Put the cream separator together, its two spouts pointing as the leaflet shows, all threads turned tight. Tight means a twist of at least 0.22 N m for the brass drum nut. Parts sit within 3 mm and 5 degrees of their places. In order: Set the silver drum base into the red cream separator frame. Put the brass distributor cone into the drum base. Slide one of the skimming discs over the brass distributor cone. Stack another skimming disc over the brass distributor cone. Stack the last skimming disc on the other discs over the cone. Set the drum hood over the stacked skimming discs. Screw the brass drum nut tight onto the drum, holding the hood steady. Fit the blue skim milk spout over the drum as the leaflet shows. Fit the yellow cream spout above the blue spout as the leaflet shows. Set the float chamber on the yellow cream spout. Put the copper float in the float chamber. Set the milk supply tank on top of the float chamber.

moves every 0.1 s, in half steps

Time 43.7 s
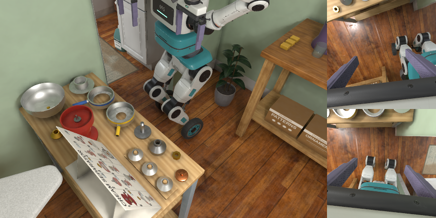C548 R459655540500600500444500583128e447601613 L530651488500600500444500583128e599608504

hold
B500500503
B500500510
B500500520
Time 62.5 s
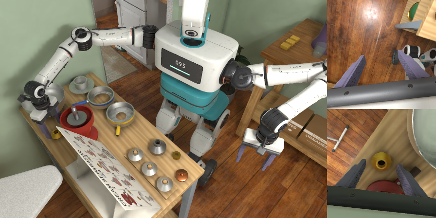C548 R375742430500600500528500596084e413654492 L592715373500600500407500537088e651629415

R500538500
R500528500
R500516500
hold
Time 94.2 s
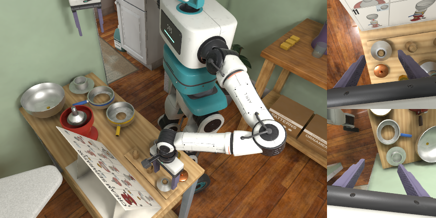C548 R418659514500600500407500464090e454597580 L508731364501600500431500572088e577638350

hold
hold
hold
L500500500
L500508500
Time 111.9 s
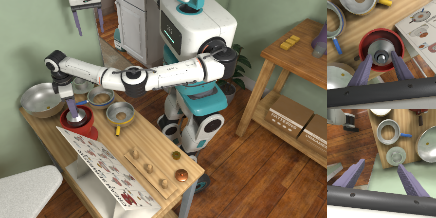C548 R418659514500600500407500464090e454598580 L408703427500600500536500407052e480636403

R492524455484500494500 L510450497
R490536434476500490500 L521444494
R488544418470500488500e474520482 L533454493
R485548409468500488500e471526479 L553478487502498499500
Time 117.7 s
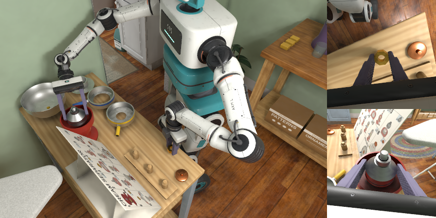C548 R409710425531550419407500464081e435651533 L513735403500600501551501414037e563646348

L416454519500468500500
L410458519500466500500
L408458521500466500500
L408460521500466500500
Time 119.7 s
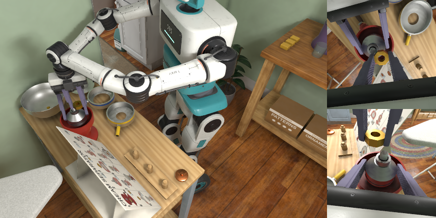C548 R409710425531550419407500464081e435651533 L415692426502600501596498528037e482635396

L451502510499482504500
L474506503499490504500
hold
hold
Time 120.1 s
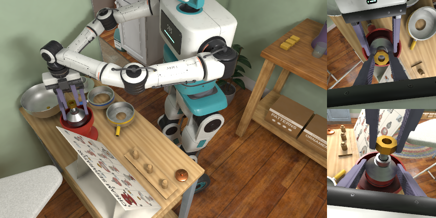C548 R409710425531550419407500464081e435651533 L408693427500600501593500537037e479633404

hold
hold
L500514500
L500526500
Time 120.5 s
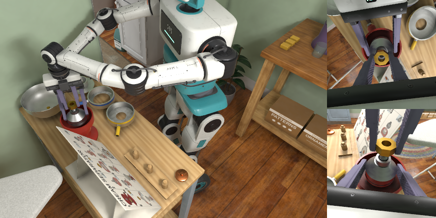C548 R409710425531550419407500464081e435651533 L408694427500600500593500536037e480634404

L500528500
L500520500500508500500
L500512500500546500500
L500506500500584500500
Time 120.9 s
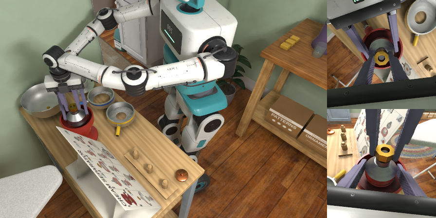C548 R409710425531550419407500464081e435651533 L408698427500600500599500513037e480636404

L500506500500600500500
L500506500500604500500
L500506500500606500500
L500506500500606500500
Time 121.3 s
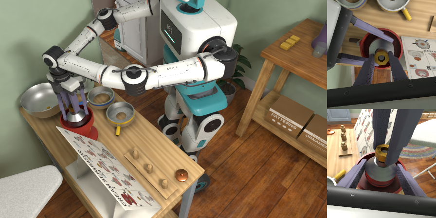C548 R409710425531550419407500464081e435651533 L408698427500600500579500439037e480635404

L500506500500604500500
L500506500500604500500
L499506498500606500500
L499506498500606500500
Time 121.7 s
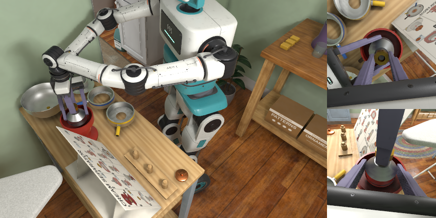C548 R409710425531550419407500464081e435651533 L408698427500600500511500401037e479634404

L499506498500604500500
L499506498500604500500
L499506498500606500500
L499506498501606502500
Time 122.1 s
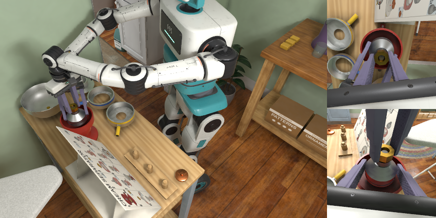C548 R409710425531550419407500464081e435651533 L408698427500600500436500423037e479633404

L499506498501604502500
L499506498500604500500
L498506501500604500500
L500506500500606500500
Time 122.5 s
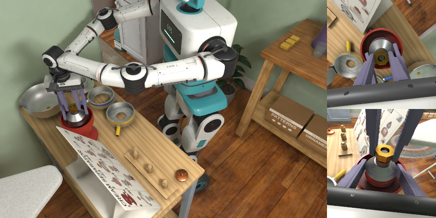C548 R409710425531550419407500464081e434651533 L408698427500600500400500492037e479633404

L499506498501606502500
L499506498501604502500
L499506498500604500500
L498506499500606500500
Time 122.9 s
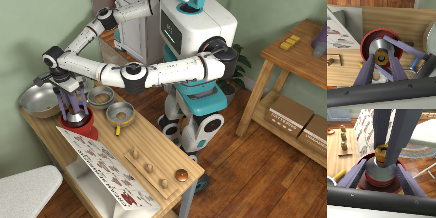C548 R409710425531550419407500464081e434651533 L408698427500600500425500566037e479632403

L500506500500606500500
L500506500500604500500
L499506498500604500500
L499506498500598500500
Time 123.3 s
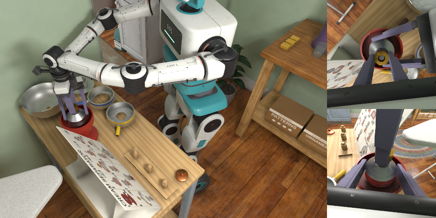C548 R409710425531550419407500464081e435651533 L408698427500600500485500599037e479632403

L499506498500560500500
L499506498500522500500
hold
hold
L499506498500500500514
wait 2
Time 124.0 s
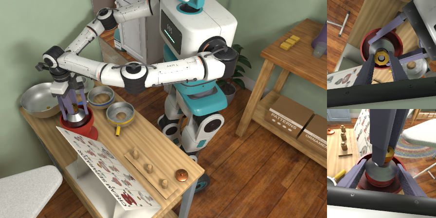C548 R409710425531550419407500464081e435651533 L408698427500600500512500599037e480632403

hold
hold
hold
hold
hold
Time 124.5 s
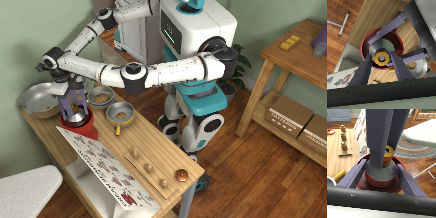C548 R409710425531550419407500464081e435651533 L408699427500600500512500599051e480632403

L498500501500456500500
L500500500502412499500
L501500502502400499500
L500500500500398500500
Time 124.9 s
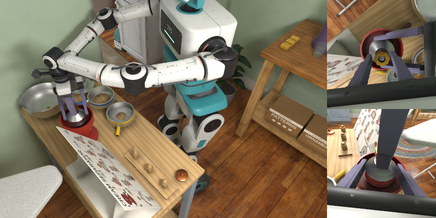C548 R409710425531550419407500464081e435651533 L408699427500600501461500592051e480632403

L500500500500398500500
L500498500500398500500
L500498500500398500500e499508502
L500500500500400500500
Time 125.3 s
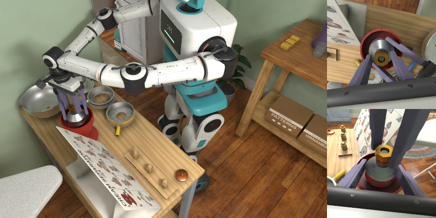C548 R409710425531550419407500464081e435651533 L408699427500600500407500537051e480633404

L500502500500400500500
L500500500500398500500
L501500502500398500500
L500500500500398500500
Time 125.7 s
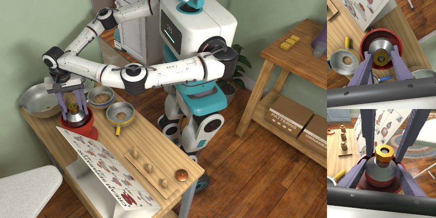C548 R409710425531550419407500464081e435651533 L408699427500600500408500461051e479634404

L500500500500398500500
L500500500500398500500
L500500500500400500500
L500498500500400500500
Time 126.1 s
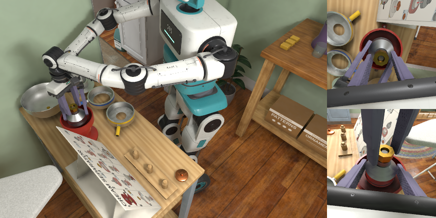C548 R409710425531550419407500464081e435651533 L408699427500600500454500411051e479634404

L500498500500398500500
L500500500500398500500
L500500500500398500500
L500500500500398500500
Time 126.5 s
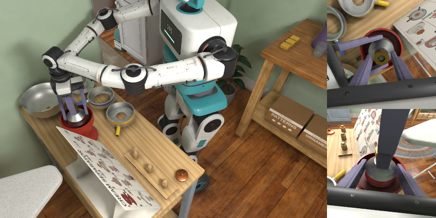C548 R409710425531550419407500464081e435651533 L408699427500600500540500408051e479634404

L500500500500400500500
L500500500500400500500
L500498500500398500500
L500500500500398500500
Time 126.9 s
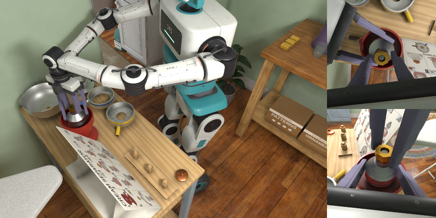C548 R409710425531550419407500464081e435651533 L408699427500600501589500454051e480635404

L502500499500398500500
L502500499499398498500
L500500500499398498500e500510508
L500500500500406500500
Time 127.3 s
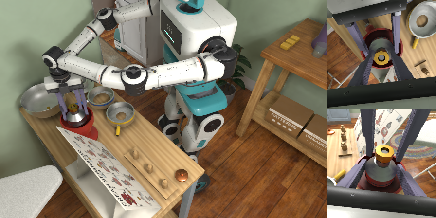C548 R409710425531550419407500464081e435651533 L408698427500600500592500540051e480636404

L500500500500442500500
hold
hold
hold
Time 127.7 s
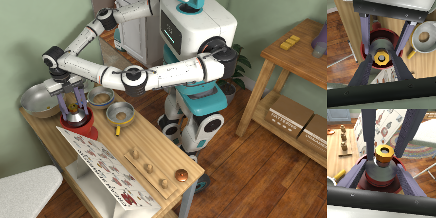C548 R409710425531550419407500464081e435651533 L408698427500600500579500562051e480636404

L500500500500500500460
L500500500500500500460
L500500500500500500460
hold
L500500500500500500460
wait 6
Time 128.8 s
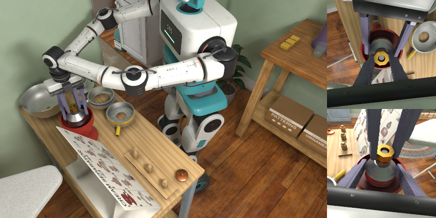C548 R409710425531550419407500464081e435651533 L408698427500600500579500562037e480636404

L500502500500544500500
L500502500500588500500
L500502500500600500500
L500504500500600500500
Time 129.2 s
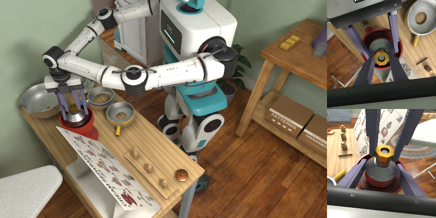C548 R409710425531550419407500464081e435651533 L408698427500600500599500514037e480636404

L500504500500602500500
L500506500500602500500
L500506500500602500500
L500506500500602500500
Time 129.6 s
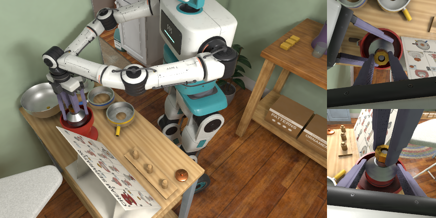C548 R409710425531550419407500464081e435651533 L408698427500600500585500448037e479635404

L500506500500602500500
L500506500500600500500
L500506500500600500500
L500506500500602500500
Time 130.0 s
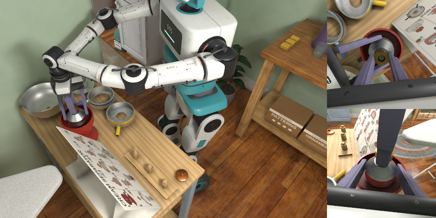C548 R409710425531550419407500464081e435651533 L408698427500600500515500401037e479634404

L500506500500602500500
L500506500500602500500
L500506500500602500500
L499506498500602500500
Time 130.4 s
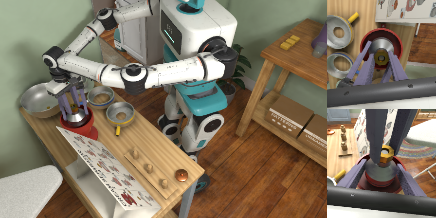C548 R409710425531550419407500464081e435651533 L408699427500600500440500420037e479634404

L499506498500602500500
L499506498500600500500
L499506498500600500500
L499506498500602500500
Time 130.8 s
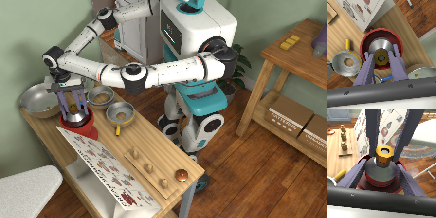C548 R409710425531550419407500464081e435651533 L408699427500600500401500485037e479633404

L499506498500602500500
L499506498500602500500
L499506498500602500500
L499506498500602500500
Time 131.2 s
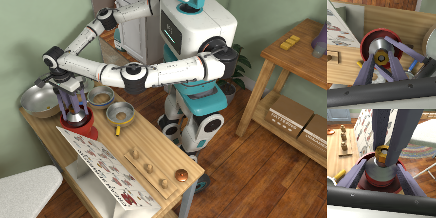C548 R409710425531550419407500464081e435651533 L408699427500600500420500560037e479633403

L499506498500600500500
L500506500500600500500
L500506500500602500500
L499506498500596500500
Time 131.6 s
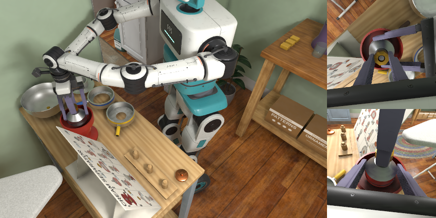C548 R409710425531550419407500464081e435651533 L408699427500600500485500599037e480632403

L499506498500558500500
L499506498500518500500
hold
L500506500500500500500
L500506500500500500514
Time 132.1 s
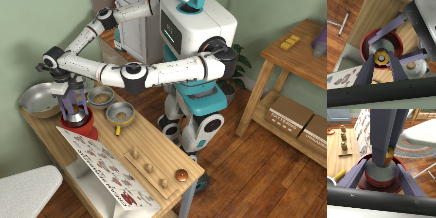C548 R409710425531550419407500464081e435651533 L408699427500600500511500599037e480632403

hold
hold
hold
hold
hold
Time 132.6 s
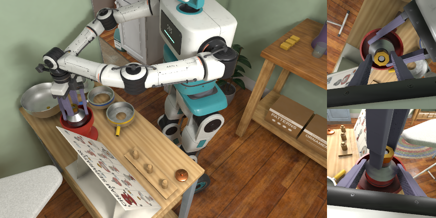C548 R409710425531550419407500464081e434651533 L408700427500600500511500599051e480633403

L500500500500456500500
L500500500500412500500
L500500500500400500500
L500500500500398500500
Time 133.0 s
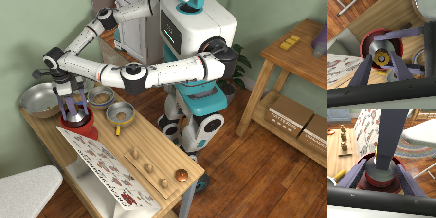C548 R409710425531550419407500464081e435651533 L408699427500600500460500592051e480633403

L500498500500398500500
L500498500500398500500
L498500501500398500500e501508504
L500500500502398499500
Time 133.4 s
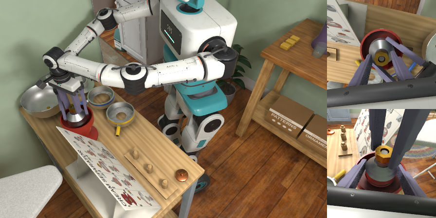C548 R409710425531550419407500464081e435651533 L408699427500600500411500545051e479633404

L500500500500400500500
L500500500500400500500
L500500500500398500500
L500500500500398500500
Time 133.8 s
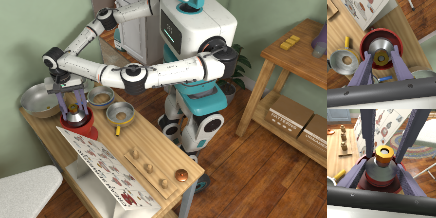C548 R409710425531550419407500464081e435651533 L408699427500600500405500469051e479634404

L500500500500398500500
L500500500500398500500
L500500500500400500500
L500500500500400500500
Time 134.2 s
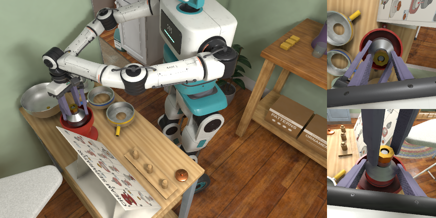C548 R409710425531550419407500464081e435651533 L408699427500600500464500407051e479634404

L500498500500398500500
L500498500500398500500
L500500500500398500500
L500500500500398500500
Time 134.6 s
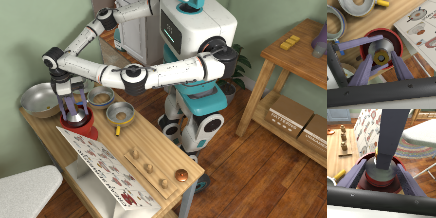C548 R409710425531550419407500464081e435651533 L408699427500600501540500409051e480634404

L500500500500398500500
L500500500500400500500
L500500500500400500500
L500500500500398500500
